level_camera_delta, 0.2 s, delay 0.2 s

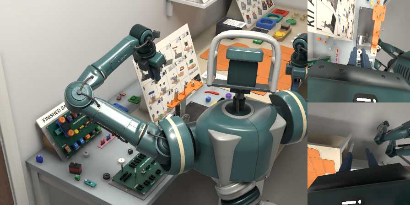R 556 977 1592, 0 100 0, -20 0 -98, 40. L 9 858 1496, 24 93 29, 77 0 -64, 12. Base. Camera 1935, 0 54 84, 100 0 0

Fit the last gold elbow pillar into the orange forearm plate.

R500500500 L587472516500516500489 B500500500
